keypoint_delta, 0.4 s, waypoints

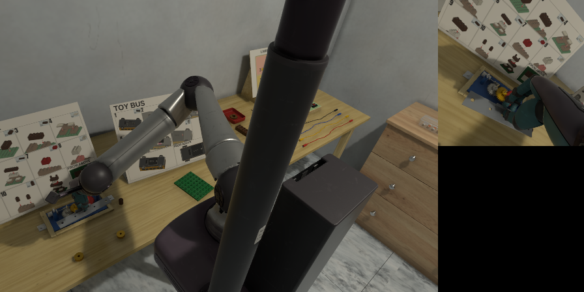R -313 769 615, 0 100 0, -66 0 75, 1, tips 15 37 124, 24 52 126, 6 54 125, -10 41 58, -21 40 52. Base. Camera 1621, 9 61 79, 99 -14 0

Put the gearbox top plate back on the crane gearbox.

R457488547497499503503499496t502516494i497491497m499492496r500501498l500501498 B500500500
